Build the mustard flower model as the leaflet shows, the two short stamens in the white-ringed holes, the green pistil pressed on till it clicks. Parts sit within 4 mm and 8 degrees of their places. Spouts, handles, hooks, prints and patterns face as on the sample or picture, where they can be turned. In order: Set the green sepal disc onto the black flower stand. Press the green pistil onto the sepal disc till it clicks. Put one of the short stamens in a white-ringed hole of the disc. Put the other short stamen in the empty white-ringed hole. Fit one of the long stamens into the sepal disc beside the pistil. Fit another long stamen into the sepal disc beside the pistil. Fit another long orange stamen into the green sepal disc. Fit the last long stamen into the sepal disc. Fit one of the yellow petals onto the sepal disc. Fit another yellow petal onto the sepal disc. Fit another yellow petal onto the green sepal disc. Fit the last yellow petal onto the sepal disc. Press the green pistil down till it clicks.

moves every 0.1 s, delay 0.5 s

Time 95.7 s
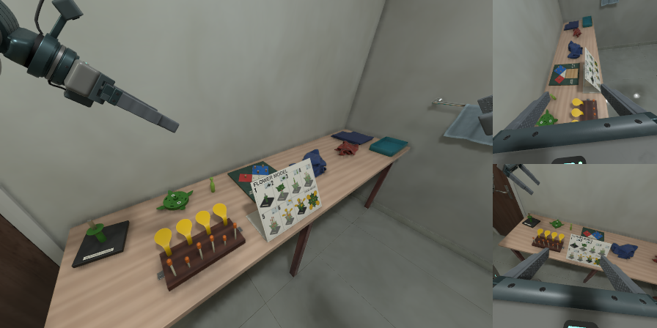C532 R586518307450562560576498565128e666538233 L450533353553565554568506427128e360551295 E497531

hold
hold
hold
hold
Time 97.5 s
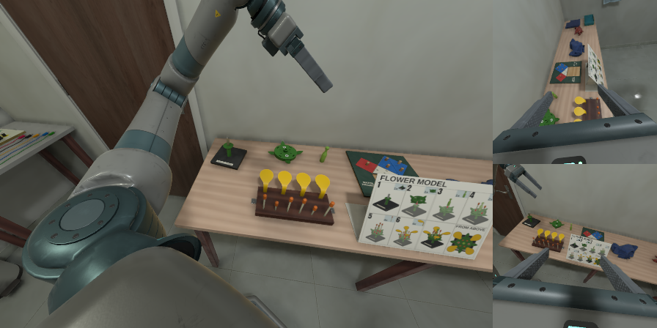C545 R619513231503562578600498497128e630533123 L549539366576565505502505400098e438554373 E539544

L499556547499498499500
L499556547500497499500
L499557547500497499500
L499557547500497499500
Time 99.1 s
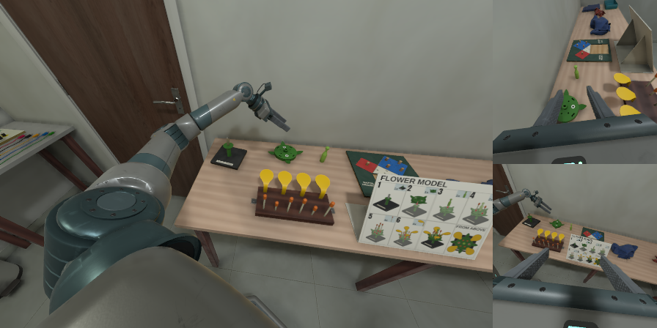C545 R619512231503562578600498497128e630533122 L549610425578562508510501401059e433589366 E539544

L510561507
L515548503
L516535502
L512519501
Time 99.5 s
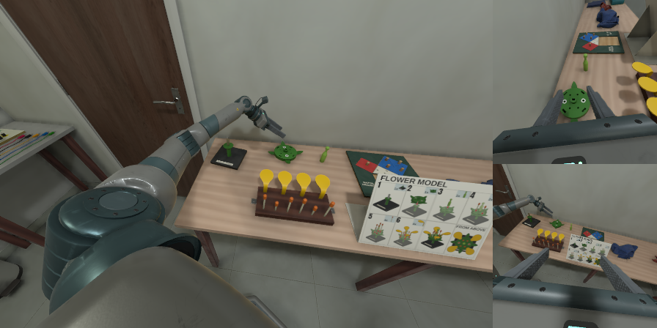C545 R619512231503562578600498497128e630533122 L549629438579561509512500401059e443596366 E539544

hold
L502502499
hold
hold
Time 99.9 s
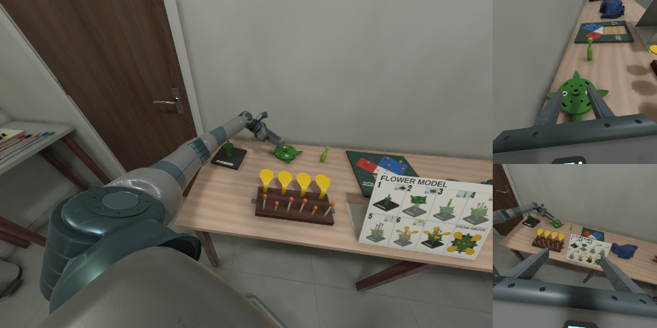C545 R619512231503562578600498497128e630533122 L552649442579560509512500401059e453603364 E539544

hold
hold
hold
hold
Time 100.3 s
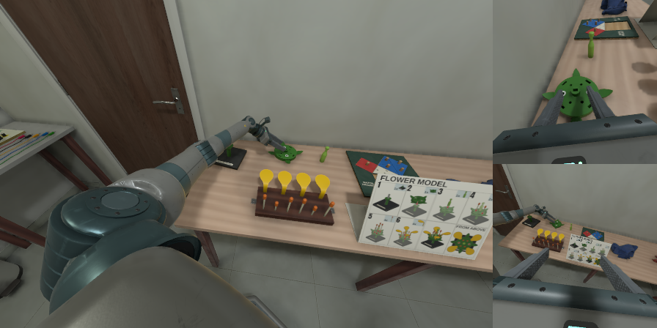C545 R619513231503562578600498497128e629533122 L555654442579561510512500401059e457604363 E539544

L498498499
hold
L498498499
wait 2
L503503500
L507508500
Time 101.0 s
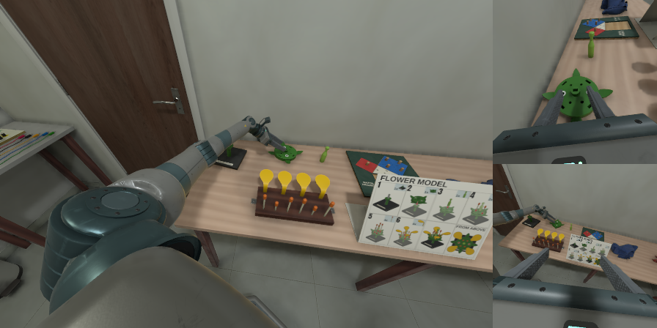C545 R619513231503562578600498497128e629533122 L555654442579561510513500401059e458604363 E539544

L512513500
L516514501500499500500
L516513501
L515511501
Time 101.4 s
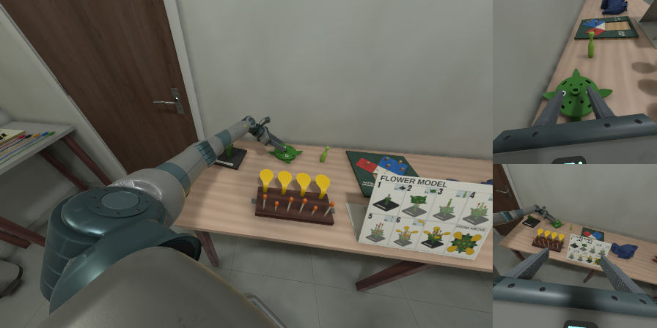C545 R619513231503562578600498497128e629533122 L555654442579561510513500401059e457604363 E539544

hold
L505504500500500500500
hold
hold
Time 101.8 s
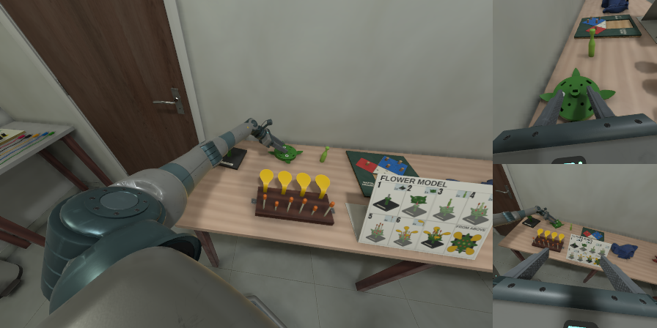C545 R619513231503562578600498497128e629533122 L559658443579561510513500401059e462604363 E539544

hold
hold
hold
L499499499500500500460
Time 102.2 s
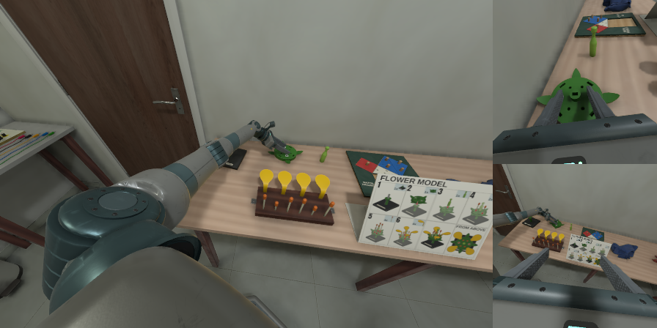C545 R619513231503562578600498497128e629533122 L562661443579561511513500401059e468604363 E539544

L499499499500500500460
L499499499500500500460
L498498499500500500473
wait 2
L499494499
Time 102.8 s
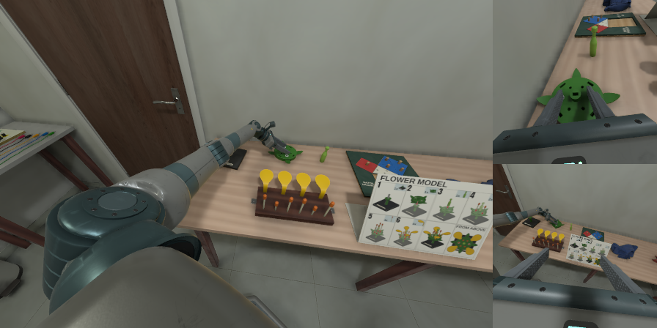C545 R619513231503562578600498497128e629533122 L562661443579561510513500401054e469604363 E539544

L498485498
L492475499500497500500
L481466499500493500500
L469462498500488500500
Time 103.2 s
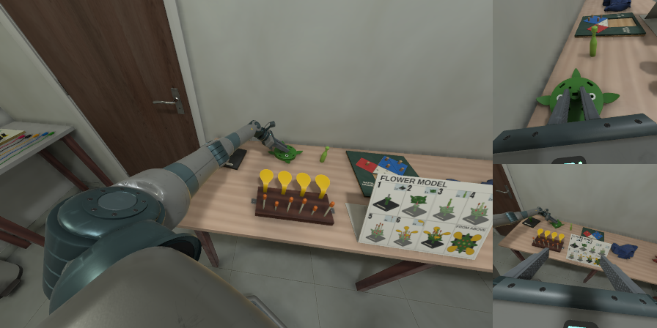C545 R619513231503562578600498497128e629533122 L562661443579561510513500401026e469603363 E539544

L456459496500483499500
L446457495500479499500
L439457494500476499500
L437457493500475498500
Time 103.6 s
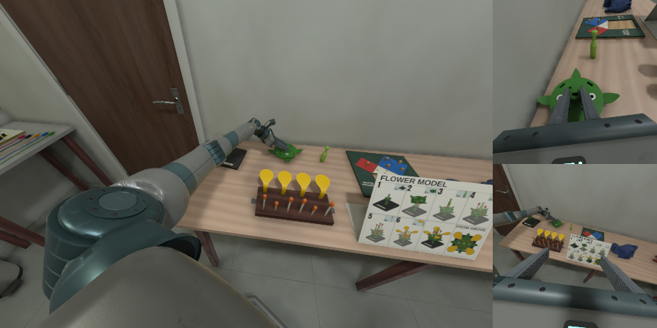C545 R619513231503562578600498497128e629533122 L561657443578561512515500401026e466603363 E539544

L436459492500474498500
L434460493500473498500e436480484
L432463493499472499500
L430466494499472499500
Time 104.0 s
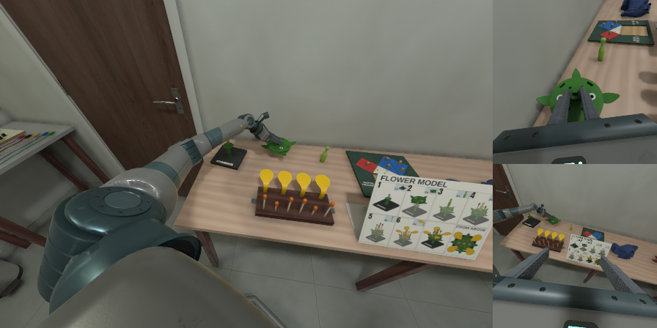C545 R619512231503562578600498497128e630533122 L545643443573562529537501407026e436600362 E539544

L427469494500471499500
L425472494500470500500
L423475493500470500500
L423478493500469500500
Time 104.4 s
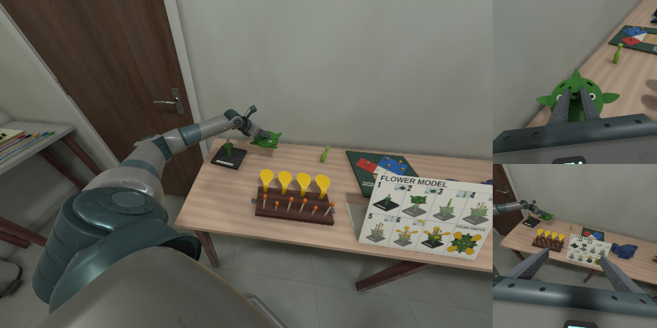C545 R619512231503562578600498497128e630533122 L527632441564561547559501419026e418595359 E539544

L423483493500470500500
L429489493500472500500
L445500494500478500500
L464510496500485500500
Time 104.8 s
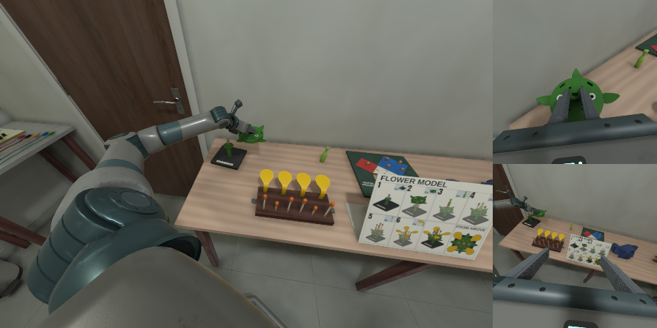C545 R619513231503562578600498497128e630533123 L502622439544561566583500444026e399586351 E539544

L481512498
hold
hold
hold
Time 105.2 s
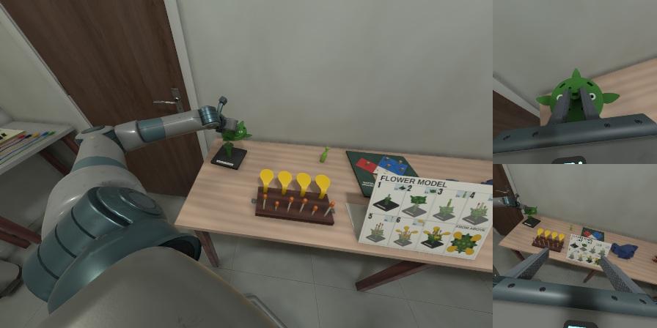C545 R619513231503562578600498497128e630533123 L482618437525560576595500469026e390579347 E539544

hold
hold
hold
hold
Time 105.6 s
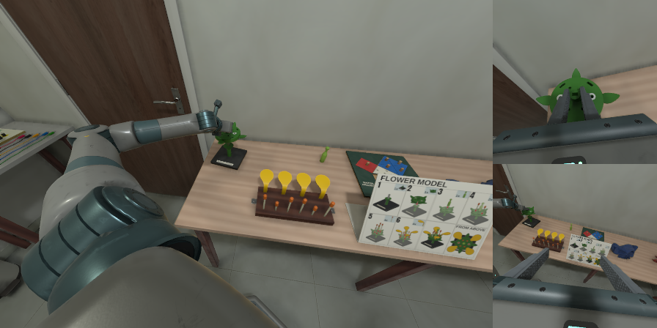C545 R619513231503562578600498497128e630533122 L475621436517560578598500478026e388577345 E539544

L499500498
L499502496
L499504496
L499506496
L499508498
L500512498
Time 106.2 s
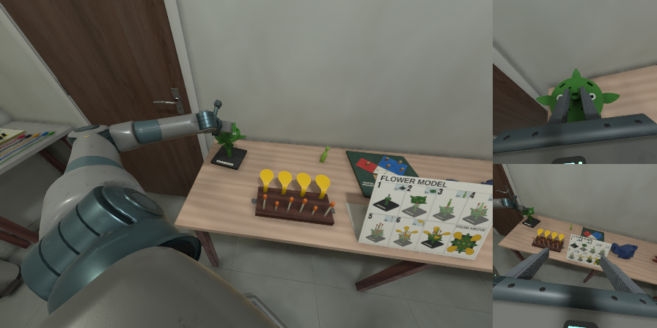C545 R619513231503562578600498497128e630533123 L475621436517560578598500478026e388577345 E539544

L500518499e501505500
L500525498e503509500
L499528498
L499527498499500500500
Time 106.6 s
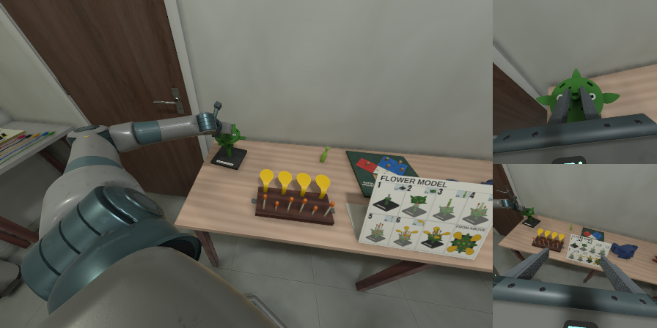C545 R619513231503562578600498497128e630533123 L475623436517560578598500478026e387577345 E539544

L499523497
L499519497
hold
hold
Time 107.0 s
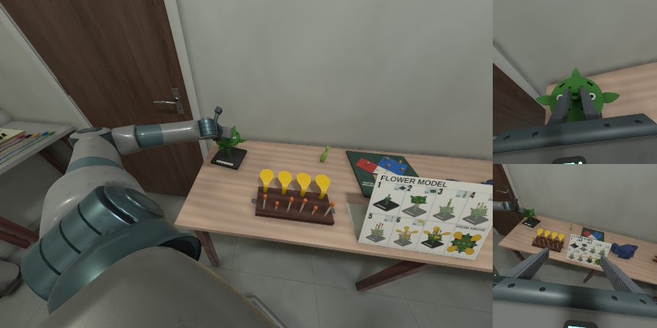C545 R619512231503562578600498497128e630533122 L475629436517560578598500478026e388580345 E539544

hold
hold
hold
hold
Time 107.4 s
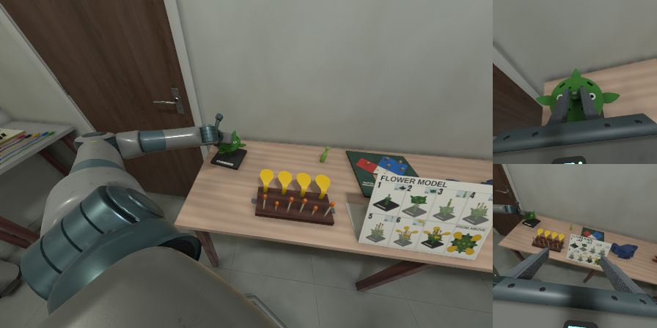C545 R619513231503562578600498497128e630533122 L475636436517560578598500478026e388582344 E539544

hold
L499499497499500500528
hold
L499498497
L500496497
L500493492
L503489484500501500500
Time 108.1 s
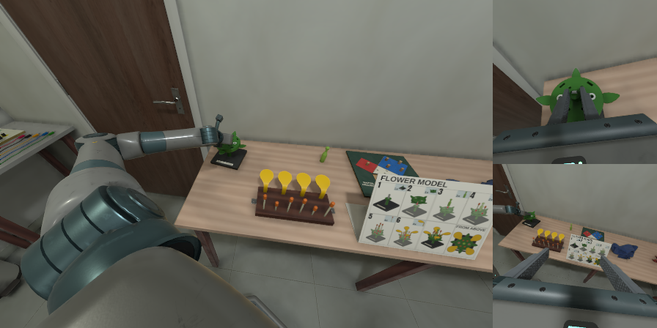C545 R619512231503562578600498497128e630533122 L475636436517560578598500478026e389583344 E539544

L517487476500504500500
L536487472500508501500
L555490472499511501500
L568494474499513501500
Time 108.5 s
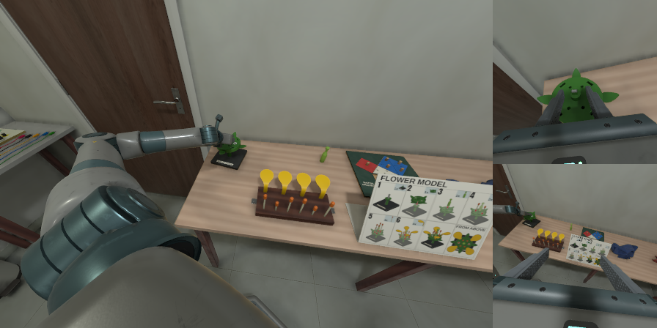C545 R619512231503562578600498497128e630533123 L475636435517561577598500478054e389583345 E539544

L575496475499515501500e541538516
L577497477499515501500e546536517
L577498478499515501500e550532518
L578498481498515500500
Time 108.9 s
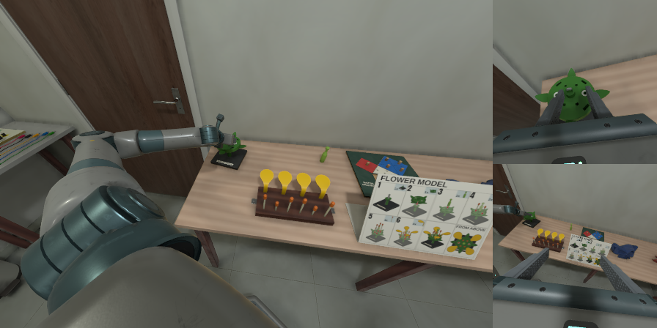C545 R619513231503562578600498497128e630533123 L479633430520561577597500475054e388582345 E539544

L578500484498515500500
L579501487499515500500
L579503490499514501500
L579504494499514501500
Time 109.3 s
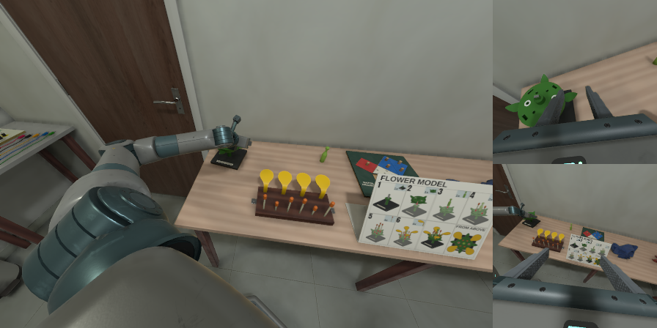C545 R619513231503562578600498497128e630533123 L504632421531562572591501459054e404596350 E539544

L579504497499514501500
L578505500499513500500
L578505502499513500500e564504510
L577507504499513500500
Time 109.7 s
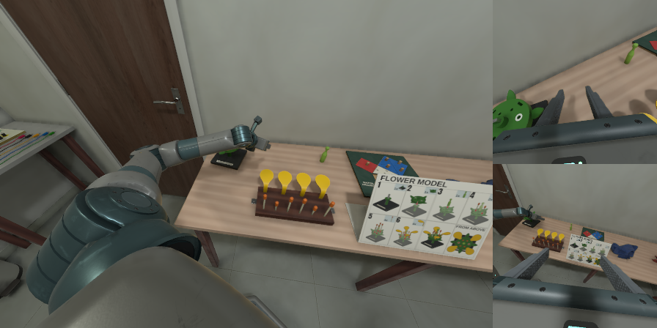C545 R619513231503562578600498497128e630533123 L526632417541564565585501447054e417603355 E539544

L577507507499513500500
L576508508499512500500
L576508508499512500500
L575509509499512500500
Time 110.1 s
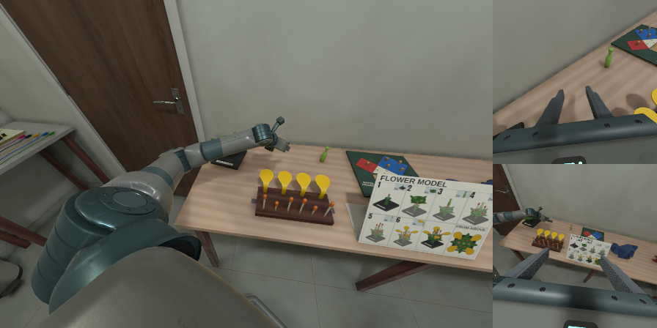C545 R619513231504562578600498497128e629533122 L554634416550565557575501433054e442609359 E539544

L570511510500511500500
L564514512500509500500
L550516512
L535516511500503500500
